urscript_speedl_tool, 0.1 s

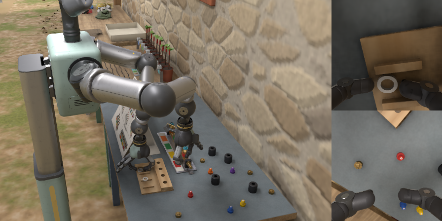R 69 807 1160, 0 100 -1, 54 1 84, 25, tips 0 -22 129, 23 102 129, 0 20 131, -23 103 129. L -121 998 1355, -2 100 0, 100 2 -1, 27, tips 0 23 129, 23 -103 129, 0 -22 130, -23 -103 129. Base. Camera 1006, 0 45 89, 100 0 0

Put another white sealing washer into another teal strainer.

speedl(in_tool([0.000, 0.000, 0.000, 0.00, 0.00, 0.00]), a=5) # right
rq_move(204) # right
set_thumb([0.000, 0.000, 0.000]) # right
set_index([0.000, 0.000, 0.000]) # right
set_middle([0.000, 0.000, 0.000]) # right
set_ring([0.000, 0.000, 0.000]) # right
speedl(in_tool([0.000, 0.000, 0.000, 0.00, 0.00, 0.00]), a=5) # left
rq_move(214) # left
set_thumb([0.000, -0.030, 0.000]) # left
set_index([0.000, 0.000, 0.000]) # left
set_middle([0.000, 0.030, 0.000]) # left
set_ring([0.000, 0.000, 0.000]) # left
set_base([0.000, 0.000, 0.00])
